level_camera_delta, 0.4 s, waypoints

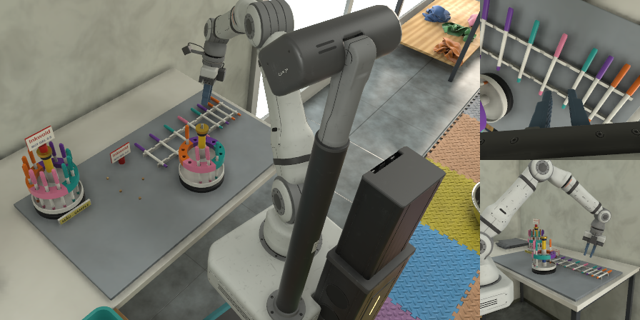R -51 920 1193, -14 96 -26, 17 28 94, 22. Base. Camera 1033, 4 70 71, 100 -6 0

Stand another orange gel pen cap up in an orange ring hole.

R497535566500528455500 B500500500
